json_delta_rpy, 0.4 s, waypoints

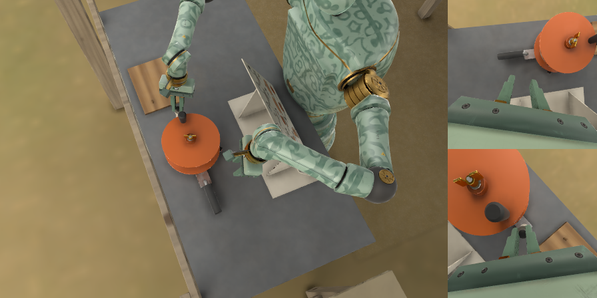R 601 -21 126, 18 30 -94, 87 -50 1, 15. L 508 283 222, 32 -12 -94, -34 -94 0, 32. Base. Camera 695 584 1276, -15 -33 -93, -93 37 2

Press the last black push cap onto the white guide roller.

{"right": {"position": {"x": 0.6, "y": -0.2, "z": -6.2}, "rotation": {"roll": 0.1, "pitch": 0.0, "yaw": 0.0}, "grip": 0.00}, "left": {"position": {"x": 0.1, "y": 0.0, "z": -0.1}}}
